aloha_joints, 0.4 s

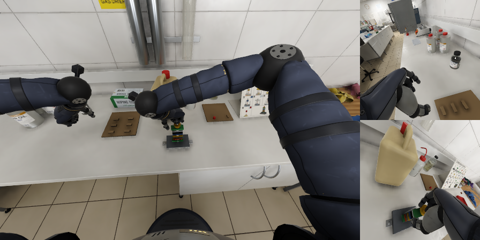R joints 108 2 -108 100 -102 96 -46, 484 27 154, 0 0 -100, 79 -61 0, 19, tips 18 24 124, 15 72 125, 6 44 74, -10 40 66, -21 39 59. L joints 129 59 -134 119 -112 99 -19, 496 400 202, 39 7 -92, 17 -98 0, 39, tips 15 -9 124, 15 -84 125, 7 -44 74, -10 -40 66, -21 -39 60. Torso joints 681. Base. Camera 129 -1 562, 68 -2 -73, -3 -100 0
[2.260, 1.022, -2.331, 2.070, -1.948, 1.723, -0.336, 0.41, 0.015, -0.009, 0.124, 0.015, -0.084, 0.125, 0.007, -0.044, 0.074, -0.010, -0.040, 0.066, -0.021, -0.039, 0.060, 1.877, 0.034, -1.878, 1.745, -1.787, 1.679, -0.810, 0.20, 0.018, 0.024, 0.124, 0.015, 0.072, 0.125, 0.006, 0.044, 0.074, -0.010, 0.040, 0.066, -0.021, 0.039, 0.059, 0.681, 0.000, 0.000, 0.000]

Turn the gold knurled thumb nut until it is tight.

[2.265, 1.028, -2.331, 2.080, -1.949, 1.727, -0.333, 0.41, 0.014, -0.010, 0.124, 0.015, -0.084, 0.126, 0.007, -0.044, 0.074, -0.010, -0.040, 0.066, -0.021, -0.039, 0.060, 1.894, 0.106, -1.882, 1.872, -1.787, 1.689, -0.757, 0.21, 0.016, 0.022, 0.124, 0.015, 0.071, 0.125, 0.006, 0.044, 0.074, -0.010, 0.040, 0.066, -0.021, 0.039, 0.059, 0.681, 0.000, 0.000, 0.000]
